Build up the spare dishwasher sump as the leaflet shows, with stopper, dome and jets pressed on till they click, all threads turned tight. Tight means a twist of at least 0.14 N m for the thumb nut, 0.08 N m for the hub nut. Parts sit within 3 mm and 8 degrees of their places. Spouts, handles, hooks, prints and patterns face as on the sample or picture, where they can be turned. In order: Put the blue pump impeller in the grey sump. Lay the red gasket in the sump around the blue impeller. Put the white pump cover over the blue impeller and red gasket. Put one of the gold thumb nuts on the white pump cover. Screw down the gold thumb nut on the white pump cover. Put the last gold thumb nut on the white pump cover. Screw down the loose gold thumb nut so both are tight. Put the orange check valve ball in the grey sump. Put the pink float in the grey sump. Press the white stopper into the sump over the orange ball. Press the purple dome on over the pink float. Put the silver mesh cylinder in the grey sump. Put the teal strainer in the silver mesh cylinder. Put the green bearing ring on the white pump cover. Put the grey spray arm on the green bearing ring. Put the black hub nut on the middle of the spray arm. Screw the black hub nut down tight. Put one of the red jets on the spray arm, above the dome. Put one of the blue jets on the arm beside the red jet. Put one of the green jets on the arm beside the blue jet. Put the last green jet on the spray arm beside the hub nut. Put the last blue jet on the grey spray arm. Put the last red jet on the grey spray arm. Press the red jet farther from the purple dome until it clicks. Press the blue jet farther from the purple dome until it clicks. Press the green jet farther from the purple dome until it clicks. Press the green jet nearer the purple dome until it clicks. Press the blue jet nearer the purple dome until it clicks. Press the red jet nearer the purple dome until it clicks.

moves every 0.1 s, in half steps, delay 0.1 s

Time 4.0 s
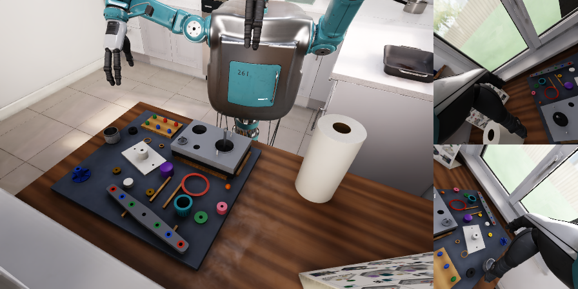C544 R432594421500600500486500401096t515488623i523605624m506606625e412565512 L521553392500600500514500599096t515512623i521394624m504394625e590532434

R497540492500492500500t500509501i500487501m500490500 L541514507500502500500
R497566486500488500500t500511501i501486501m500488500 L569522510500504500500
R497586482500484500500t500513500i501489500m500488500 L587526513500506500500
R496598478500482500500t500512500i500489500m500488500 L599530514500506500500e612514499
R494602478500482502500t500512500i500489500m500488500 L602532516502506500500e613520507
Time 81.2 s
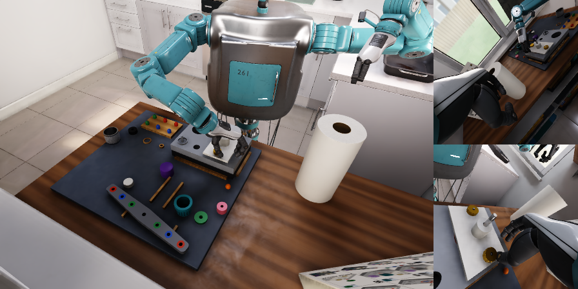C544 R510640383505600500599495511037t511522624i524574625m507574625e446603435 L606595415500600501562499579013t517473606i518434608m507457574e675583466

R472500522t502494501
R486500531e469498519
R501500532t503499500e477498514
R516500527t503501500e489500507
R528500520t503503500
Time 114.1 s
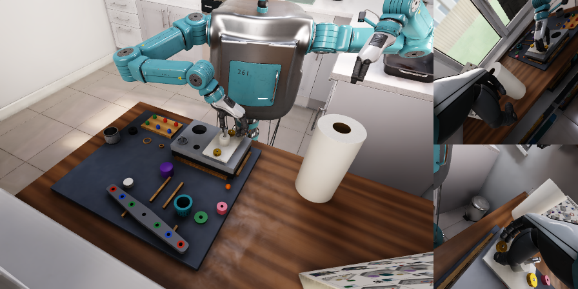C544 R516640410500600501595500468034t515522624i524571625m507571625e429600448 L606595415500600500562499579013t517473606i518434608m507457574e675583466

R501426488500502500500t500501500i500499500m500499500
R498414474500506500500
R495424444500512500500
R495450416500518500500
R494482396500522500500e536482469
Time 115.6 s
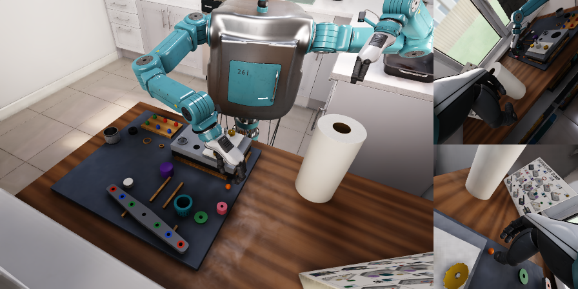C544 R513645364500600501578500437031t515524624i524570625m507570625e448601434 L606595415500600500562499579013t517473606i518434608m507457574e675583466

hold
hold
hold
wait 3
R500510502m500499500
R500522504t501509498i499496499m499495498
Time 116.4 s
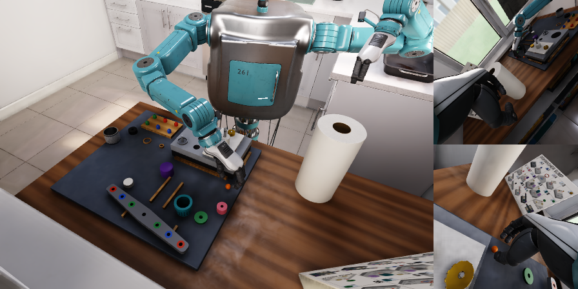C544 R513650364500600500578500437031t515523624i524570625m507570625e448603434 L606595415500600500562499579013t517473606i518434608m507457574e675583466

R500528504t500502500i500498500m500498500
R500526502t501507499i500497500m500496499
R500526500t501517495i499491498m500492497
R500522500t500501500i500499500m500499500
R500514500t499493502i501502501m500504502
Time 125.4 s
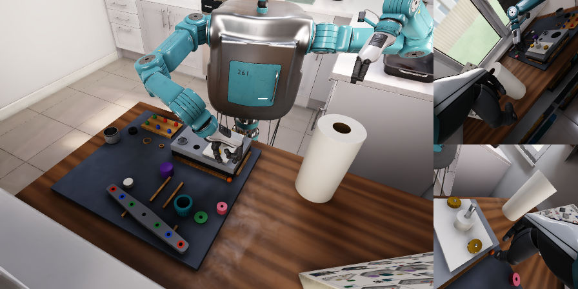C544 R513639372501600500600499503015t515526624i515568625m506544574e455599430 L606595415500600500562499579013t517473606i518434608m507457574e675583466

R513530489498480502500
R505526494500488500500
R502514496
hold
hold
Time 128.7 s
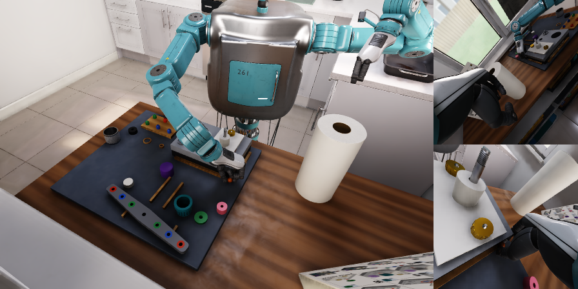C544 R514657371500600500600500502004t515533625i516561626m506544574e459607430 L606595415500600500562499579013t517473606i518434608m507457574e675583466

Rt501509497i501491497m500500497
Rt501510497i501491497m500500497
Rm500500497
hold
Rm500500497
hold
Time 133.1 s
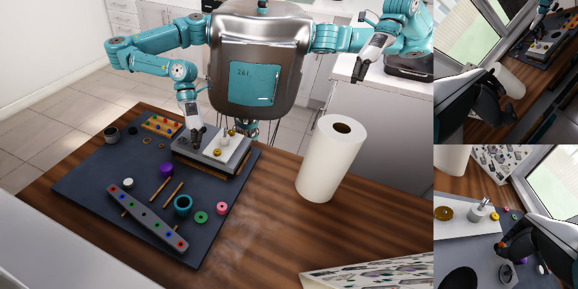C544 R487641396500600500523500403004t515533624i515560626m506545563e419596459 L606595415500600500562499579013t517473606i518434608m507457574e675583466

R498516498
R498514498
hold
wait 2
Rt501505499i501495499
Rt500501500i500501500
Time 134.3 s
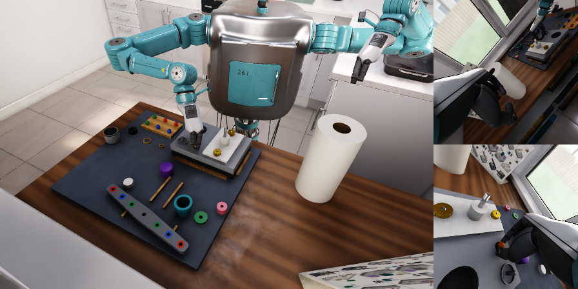C544 R486643396500600500523500403007t515531625i515562626m506545563e419597460 L606595415500600500562499579013t517473606i518434608m507457574e675583466

Rt501496499
Rt501498500m500499508
Ri501500500m500500505
Rm500501504
Ri500497500m500500502
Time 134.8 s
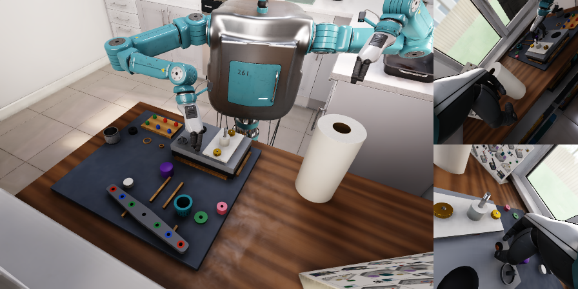C544 R486644396500600500523500403015t515527624i515569625m507544570e419597460 L606595415500600501562499579013t517473606i518434608m507457574e675583466

Rt500502500i499500500m500499504
Rt500506499i500496499m500499502
Rt499500500i500499500m500500502
R500498500t500498500
R500488500e502488498
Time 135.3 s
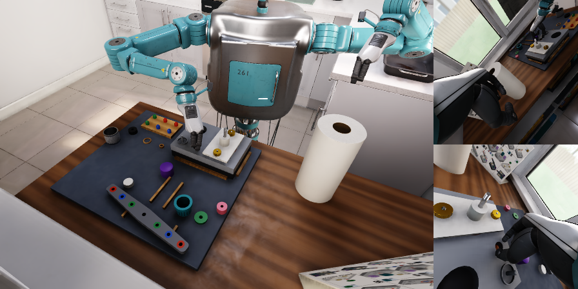C544 R486644396500600500523500403011t515528624i515567625m507543574e419597459 L606595415500600500562499579013t517473606i518434608m507457574e675583466

R500476500e500482498
R500464500
R500460500
R500462500
R500472500
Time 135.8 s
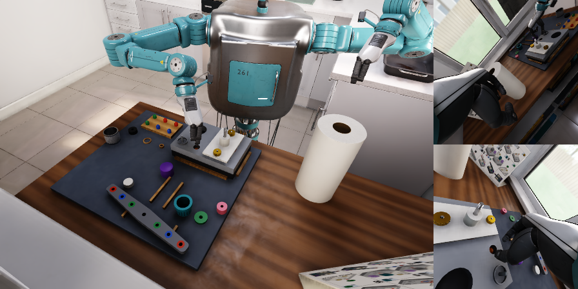C544 R487635396500600500523500403013t515527624i515567625m507543574e419593459 L606595415500600501562499579013t517473606i518434608m507457574e675583466

R500486500
hold
hold
Rt500499500i500502501m500500501
Rt500491501i500511502m499498509
Rt500481502i502518502m498511532
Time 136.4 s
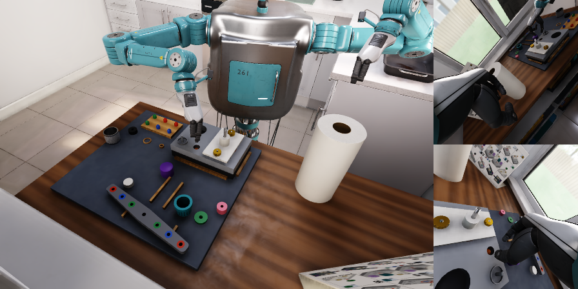C544 R487633396500600500523500403015t515526624i515569626m507543575e419592459 L606595415500600500562499579013t517473606i518434608m507457574e675583466

Rt500470500i505529499m497544547
Rt500470497i506520499m499558538
Rt500480497i506515498m502545517
Rm503521502
Rt500496499i502506498m502511499
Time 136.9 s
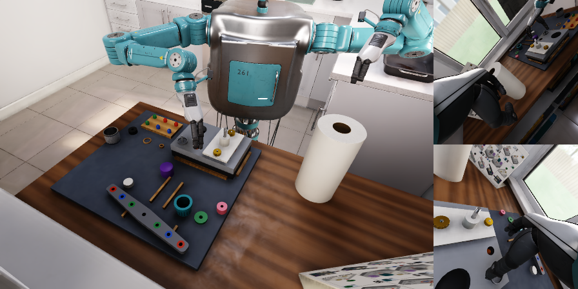C544 R487633396500600500523500403096t515489623i523601626m506599626e419592459 L606595415500600500562499579013t517473606i518434608m507457574e675583466

Ri501505499
Ri501503499m500505500
R502494498t500508501i501493501m500494500
R505482490t500514501i500486501m500488500
R512480473t500515501i500486501m500488500
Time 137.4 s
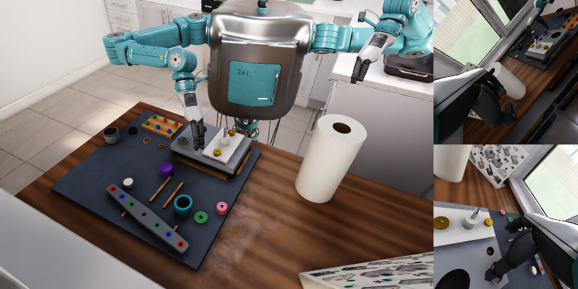C544 R487632395500600500523500403087t515496624i524597626m507599625e419592458 L606595415500600500562499579013t517473606i518434608m507457574e675583466

R522498446t500513500i500489500m500488500
R532520423t500513500i500489500m500488500
R539530411t500513500i500490500m500488500e555510439
R541532408t500512500i500489500m500488500e561510441
R539530409t500501500i500499500m500499500e566512444
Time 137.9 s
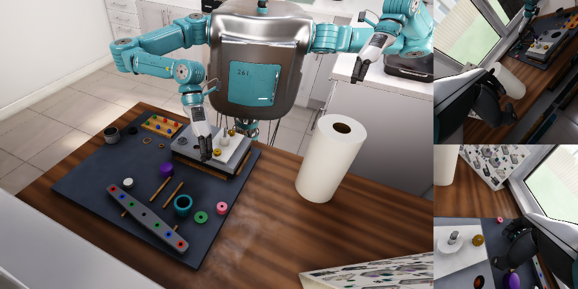C544 R494635378500600501523501403052t515514624i524580626m507582625e428593447 L606595415500600501562499579013t517473606i518434608m507457574e675583466

R539532409t500504500i500498500m500498500e570514448
R541532406t500501500i500496500m500496500
R541532408t500503500m500495500
R537530413t500500499i500499500m500499500
R530530427t500505499i500498499m500498499
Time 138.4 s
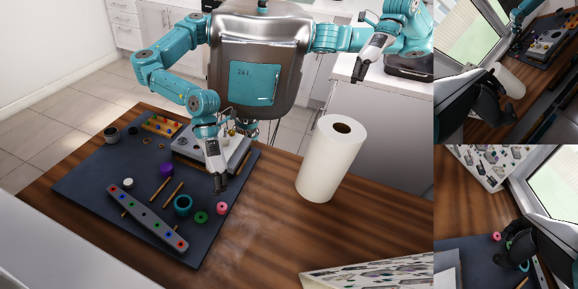C544 R504643354500600501523501403041t515518624i524574626m507576625e448596433 L606595415500600500562499579013t517473606i518434608m507457574e675583466

R520532452t500499500i500499500m500499500
R510528475t500503500i500497500m500498500
Rt500506500i500496500m500497500
R500504498t500500501i500501500m500499500
hold
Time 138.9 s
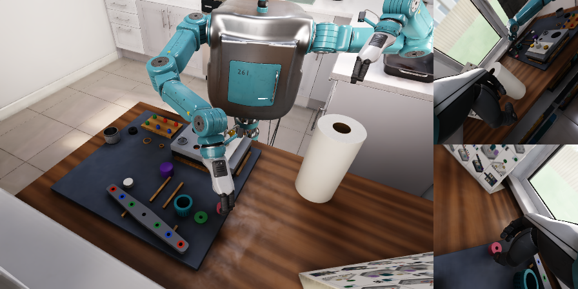C544 R508649345500600501523501403034t515523624i524571625m506573625e460599428 L606595415500600500562499579013t517473606i518434608m507457574e675583466

Rt500497500
hold
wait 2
R500514500
R500528500
R500534500
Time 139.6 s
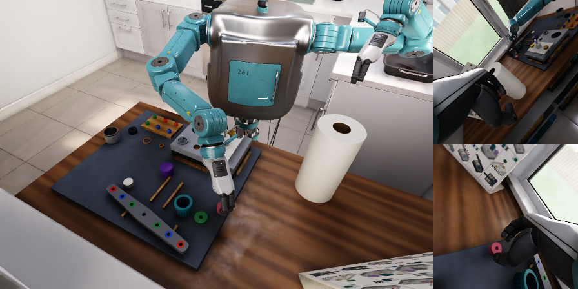C544 R508651345500600500523500403038t515520624i524574626m506573625e461601428 L606595415500600500562499579013t517473606i518434608m507457574e675583466

R500528500
R500518500
hold
hold
R500500500
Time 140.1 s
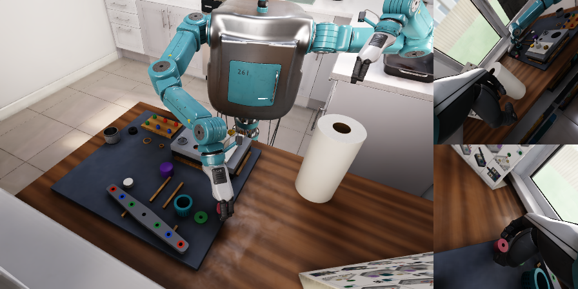C544 R508656345500600500523500403038t515520624i524574626m506573625e461603429 L606595415500600500562499579013t517473606i518434608m507457574e675583466

hold
Rt500505500i500495500m500496500
hold
Rt500505500i500494500m500495500
Rt500504500i500494500m500496500
Rt500503500i500494500m500496500
Rt500503500i500494500m500495500
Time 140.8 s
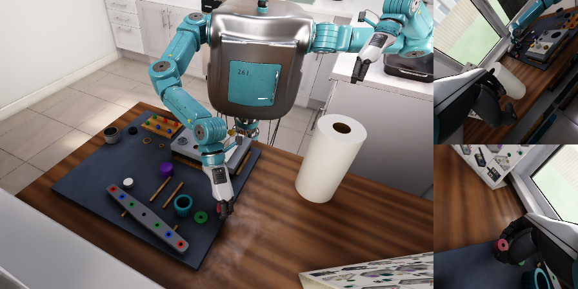C544 R508656345500600500523500403025t515526624i524566626m506567625e461603429 L606595415500600500562499579013t517473606i518434608m507457574e675583466

Rt500499500i500499500m500495500
Rt500502500i500498500m500500499
Rt501508498i499496499m500499499
Rt501510498
R498492502i499496498m500497499
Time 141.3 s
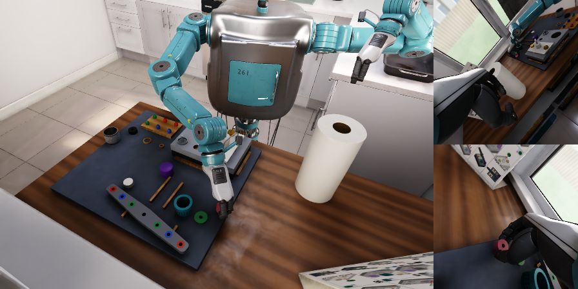C544 R508656345500600500523500403023t515527624i524563626m506566625e461603429 L606595415500600500562499579013t517473606i518434608m507457574e675583466

R495474508498498500500t500509498i499494498m500496499
R484462525e457478510
R468462553500496500500e426478524
R454468576502494500500t501510498m500495499e407484540
R449468586502494500500t501511497i499494498e406486550
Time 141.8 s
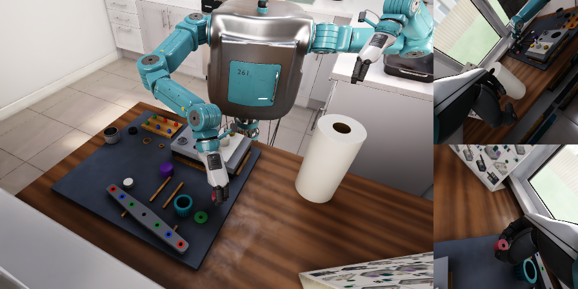C544 R502648355500600499526499403022t515527624i524563625m507565625e447599434 L606595415500600501562499579013t517473606i518434608m507457574e675583466

R447466589502494500500t501512497i499493498m499495498e410484555
R449466588502494500500
R447468589502494500500
R447466589502494500500
R447466589500494500500
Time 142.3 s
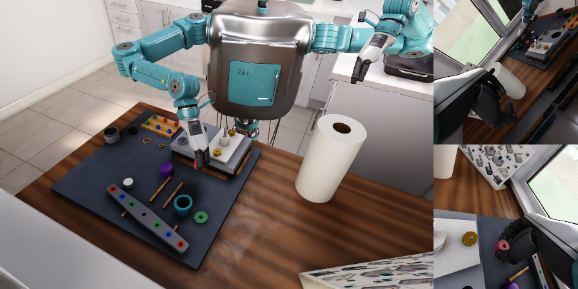C544 R488639378500600499531499405020t515528624i524562625m506565625e426595450 L606595415500600501562499579013t517473606i518434608m507457574e675583466

R447466589502494500500
R449468584502494500500
R450468580502494500500
R461484565502496500500
R475506540502496500500
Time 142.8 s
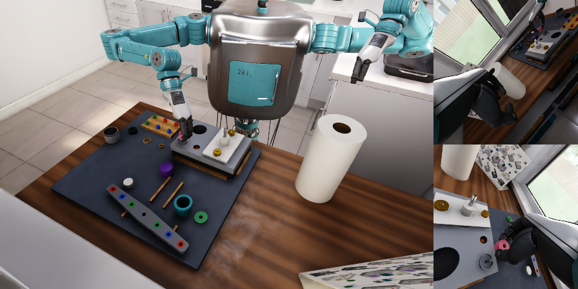C544 R477631398500600499535499406020t515528624i524562625m506565625e414592467 L606595415500600501562500579013t517473606i518434608m507457574e675583466

R490518519
hold
hold
hold
hold
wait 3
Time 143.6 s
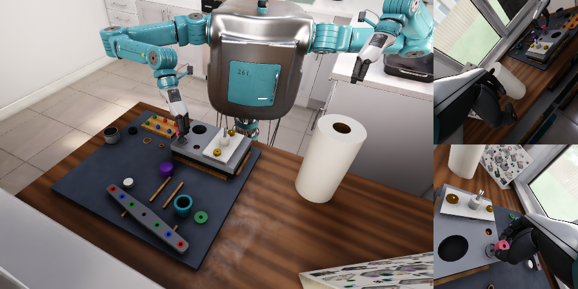C544 R475633402500600500537500407020t515528624i524562625m506565625e412592474 L606595415500600500562499579013t517473606i518434608m507457574e675583466

R500502500
R500504500498500498500
R502504502
R502504502498502498500
R504506502498502498500
R502510502498500498500
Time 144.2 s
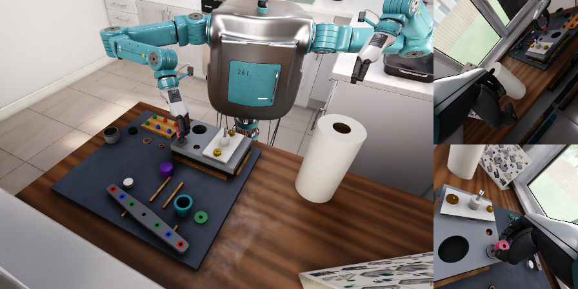C544 R475634402501600498536498407020t515528624i524562625m506565625e411593474 L606595415500600500562499579013t517473606i518434608m507457574e675583466

R500510500
R500510500
R500510500t500511497i499496499m501494498
R500512500e498496502
R500512500
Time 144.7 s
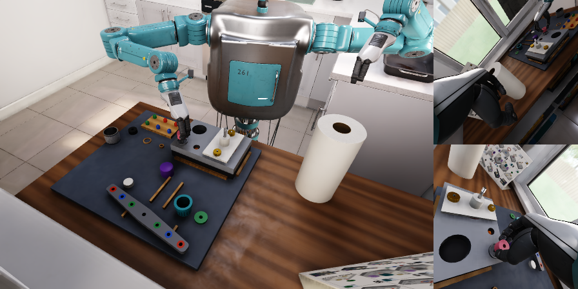C544 R475637402502600498536497407020t515528624i524562625m506565625e411594475 L606595415500600501562499579013t517473606i518434608m507457574e675583466

R500510500
R500510500
R500510500
R500510500
R500512500
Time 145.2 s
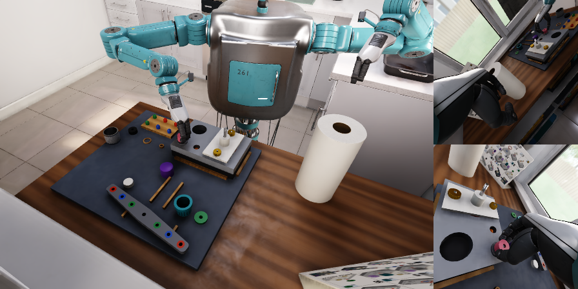C544 R475640402502600498536497407020t515528624i524562625m507565625e411594475 L606595415500600500562499579013t517473606i518434608m507457574e675583466

R500512500
R500510500
R500508500
hold
hold
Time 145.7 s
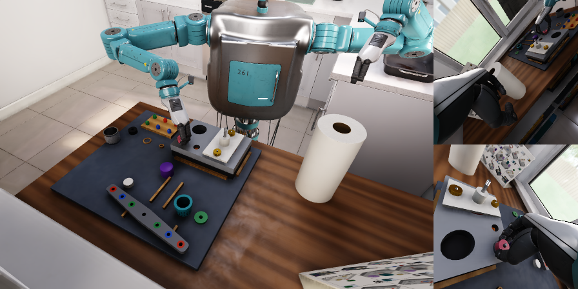C544 R475642402502600498536497407020t515528624i524562625m506565625e411595475 L606595415500600500562499579013t517473606i518434608m507457574e675583466

Rt501508498i500497499m499495498
Rt500503500i500499500m500498500
Rt500499500i500501500m500501500
Rt500499500i500502500
Rt500498500i500502500m500502500
Rt500498500i500503500m500503500
Rt500495500i500507500m500506500
Rt500495500i500509500
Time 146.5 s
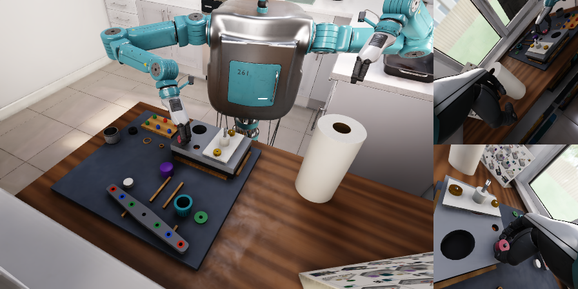C544 R475642402502600498536497407029t515524624i524566625m507570625e411595475 L606595415500600501562499579013t517473606i518434608m507457574e675583466

hold
hold
hold
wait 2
R500480500t501499500m500501500
R498464496
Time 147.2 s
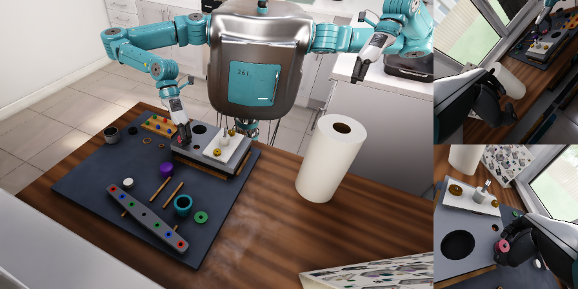C544 R475642402502600498536497407037t514521624i524573625m507573625e411594475 L606595415500600500562499579013t517473606i518434608m507457574e675583466

R476464476500492500500
R454478454500482500500
R435498437500474500500
R428514430500472502500
R424522428500470502500
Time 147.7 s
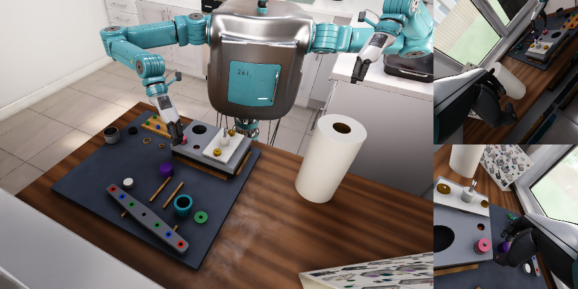C544 R467636394502600498546497411038t515520624i524573625m507574625e411593474 L606595415500600500562500579013t517473606i518434608m507457574e675583466

R426524428500470502500
R424524428500470502500
R424524428500472504500
R430522431500474504500
R437522439500476504500
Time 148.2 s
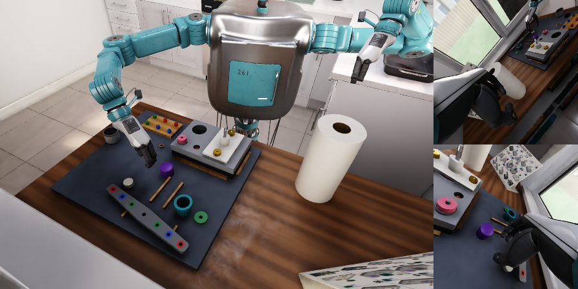C544 R445643374501600500570499428038t515520624i524573625m507574625e420597458 L606595415500600500562499579013t517473606i518434608m507457574e675583466

R452524456498482502500
R470528474498490502500
R485522489
R494510497500498502500
hold
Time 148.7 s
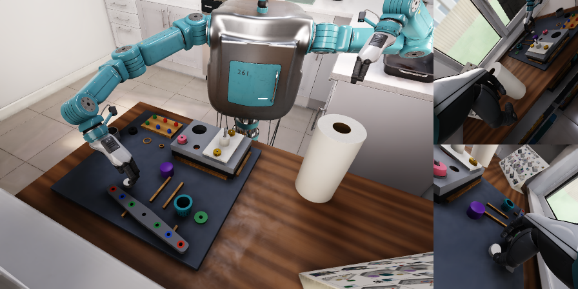C544 R437648366501600500577499437038t515520624i524573625m507574625e428599448 L606595415500600500562499579013t517473606i518434608m507457574e675583466

hold
hold
hold
hold
R500514500
R500526500
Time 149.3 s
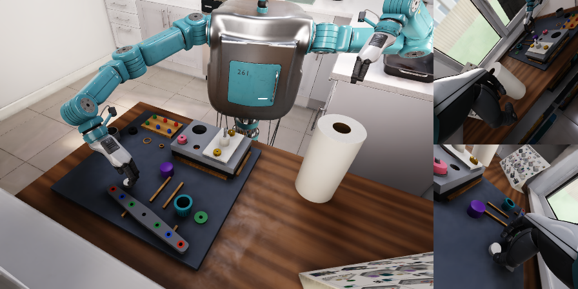C544 R436649365500600500578500437038t515520624i524573625m507574625e429599447 L606595415500600501562499579013t517473606i518434608m507457574e675583466

R498532500
R498530500500500502500
R500518500
hold
hold
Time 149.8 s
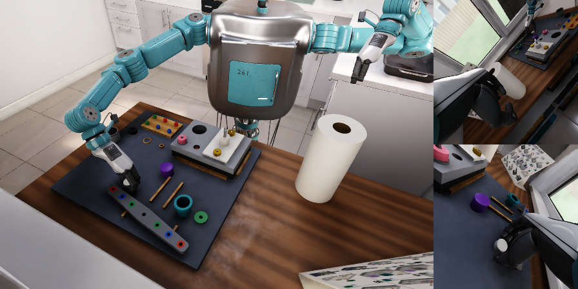C544 R436655366500600500578500437038t515520624i524573625m507574625e430602447 L606595415500600500562499579013t517473606i518434608m507457574e675583466

Rt500503500i500497500m500497500
Rt500505500i500495500m500495500
Ri500495500m500495500
Rt500504500i500495500m500495500
Rt500504500i500495500m500495500
Ri500495500m500495500
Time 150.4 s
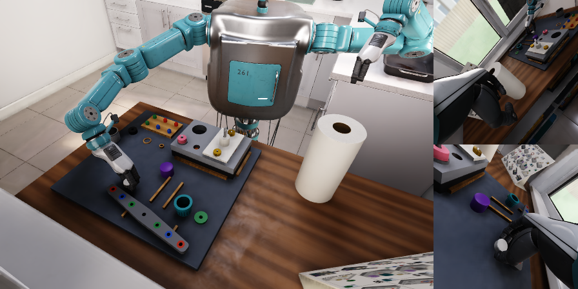C544 R436655366499600500578500437026t516526624i524566625m507567626e430602447 L606595415500600500562499579013t517473606i518434608m507457574e675583466

Rt500499500i500499500m500497500
Rt500504499i499498499m500498499
Rt500509498i499497499m500497498
Rt501513497i499495499m500496498
R500498500
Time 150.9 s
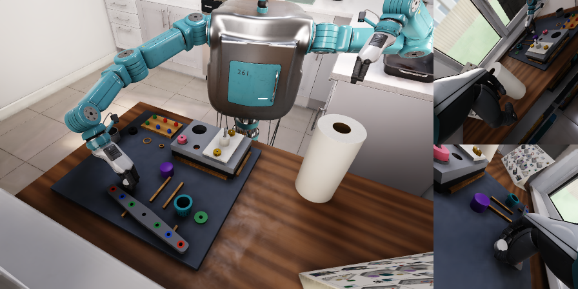C544 R436655366499600500578500437023t515527624i524565625m507565625e430602447 L606595415500600501562499579013t517473606i518434608m507457574e675583466

R502482502500502500500i499494498m499494498e492486505
R508464503500506500500e481478514
R527456516500514500500
R547458530500524500500
R561466539500532498500
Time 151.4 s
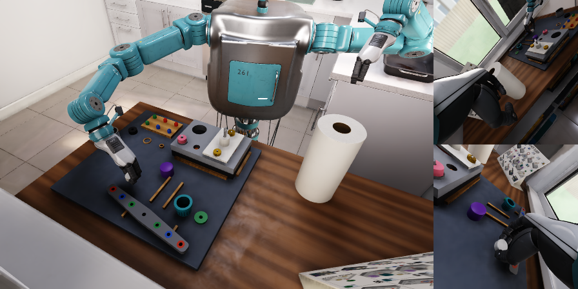C544 R440648368499600500573501432023t516527624i524565625m506565625e426599451 L606595415500600501562499579013t517473606i518434608m507457574e675583466

R568474543500536498500
R572478542500536498500
R574480542500536498500
R572480544500536498500
R572480544502536498500
